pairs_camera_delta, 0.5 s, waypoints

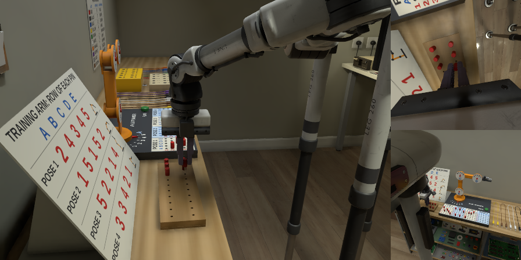R -25 71 816, -2 92 38, 99 -2 11, 10. Camera 430, 1 -93 -37

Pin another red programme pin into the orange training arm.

position x=-6 y=-61 z=+65 rotation rx=-0.3 ry=+0.3 rz=-0.2 grip=-10
